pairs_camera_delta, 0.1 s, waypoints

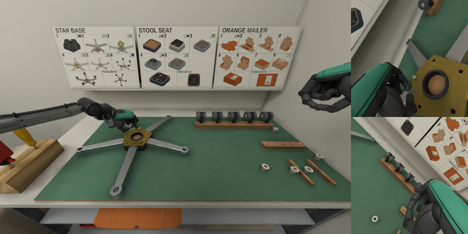R 359 -19 305, 0 84 54, -20 -53 83, 0, tips 17 39 106, 19 50 107, 6 44 68, -10 41 60, -21 40 55. L -226 60 589, -5 72 69, -65 50 -57, 0, tips 17 -35 106, 19 -56 107, 6 -44 67, -10 -42 60, -22 -40 54. Base. Head 0 20. Camera 435, 0 -84 -54

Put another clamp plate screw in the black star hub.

R: position x=+0 y=+0 z=+0 rotation rx=-0.1 ry=-0.3 rz=-0.4 grip=+1 thumb thumb_x=+0 thumb_y=+2 thumb_z=-1 index index_x=+0 index_y=-1 index_z=-1 middle middle_x=+1 middle_y=+0 middle_z=-1 ring ring_x=+0 ring_y=+0 ring_z=-1 little little_x=+0 little_y=+0 little_z=-1 | L: position x=+19 y=+0 z=+1 rotation rx=+6.5 ry=+0.0 rz=+6.5 grip=+1 thumb thumb_x=+0 thumb_y=-2 thumb_z=-1 index index_x=+1 index_y=+2 index_z=-1 middle middle_x=+0 middle_y=+0 middle_z=+0 ring ring_x=-1 ring_y=+0 ring_z=+0 little little_x=+0 little_y=+0 little_z=+0 | base forward=+0 left=+0 turn_left=+0.0 | head pan=+0.4 tilt=-0.1
